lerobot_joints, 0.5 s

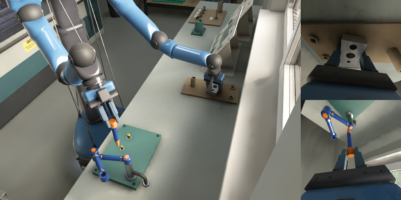R joints 0 60 76 0 -107 0, 768 -216 329, 49 -1 -87, 0 100 -1, 24. L joints 15 49 44 -20 -94 94, 649 450 31, -11 31 -94, -94 -35 0, 56. Torso joints 600. Base. Camera 1277 -403 886, -61 41 -67, 60 79 -6
{"right_j1.pos": -0.1, "right_j2.pos": 59.6, "right_j3.pos": 76.2, "right_j4.pos": -0.5, "right_j5.pos": -106.7, "right_j6.pos": 0.0, "right_grip.pos": 25, "left_j1.pos": 15.4, "left_j2.pos": 48.8, "left_j3.pos": 43.9, "left_j4.pos": -19.5, "left_j5.pos": -94.1, "left_j6.pos": 93.7, "left_grip.pos": 59, "t1.pos": 600.3, "forward.pos": 0.0, "left.pos": 0.0, "turn_left.pos": 0.0}

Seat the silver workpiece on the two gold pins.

{"right_j1.pos": 0.0, "right_j2.pos": 59.5, "right_j3.pos": 76.4, "right_j4.pos": -0.4, "right_j5.pos": -106.8, "right_j6.pos": -0.1, "right_grip.pos": 0, "left_j1.pos": 12.1, "left_j2.pos": 42.2, "left_j3.pos": 67.0, "left_j4.pos": -20.4, "left_j5.pos": -104.2, "left_j6.pos": 78.4, "left_grip.pos": 49, "t1.pos": 600.4, "forward.pos": 0.0, "left.pos": 0.0, "turn_left.pos": 0.0}
